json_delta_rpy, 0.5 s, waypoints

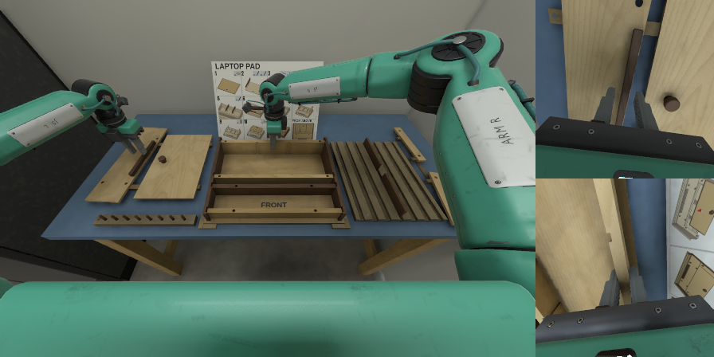R 660 -19 44, 0 0 -100, 100 0 0, 15. L 619 480 49, 0 0 -100, -7 -100 0, 29. Base. Head 0 52. Camera 131 2 504, 62 0 -79, 0 -100 0

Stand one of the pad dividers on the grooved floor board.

{"right": {"rotation": {"roll": -0.6, "pitch": 0.1, "yaw": 0.0}, "grip": 0.27}, "left": {"position": {"x": 0.3, "y": -0.5, "z": 0.0}, "rotation": {"roll": 0.0, "pitch": 0.0, "yaw": -0.5}}, "base": {"forward": 0.2, "left": -0.6, "turn_left": 0.0}}
